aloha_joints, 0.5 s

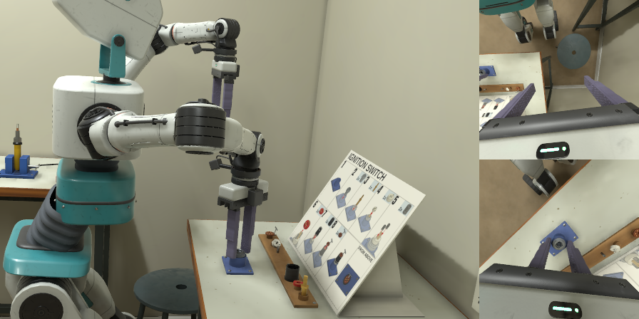R joints 117 60 -122 125 -84 75 -65, 369 -258 43, 0 0 -100, 82 58 0, 42. L joints 141 37 -112 97 -50 97 -125, 402 180 296, 0 0 -100, 0 100 0, 128. Torso joints 284. Base. Camera 14 -1449 540, 27 94 -22, 96 -25 8
[2.462, 0.645, -1.950, 1.693, -0.869, 1.694, -2.186, 1.00, 2.035, 1.046, -2.136, 2.175, -1.468, 1.315, -1.135, 0.33, 0.284, 0.000, 0.000, 0.000]

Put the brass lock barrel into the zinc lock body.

[2.462, 0.644, -1.950, 1.692, -0.869, 1.694, -2.186, 1.00, 2.091, 1.115, -2.096, 2.103, -1.404, 1.414, -1.313, 0.29, 0.284, 0.000, 0.000, 0.000]
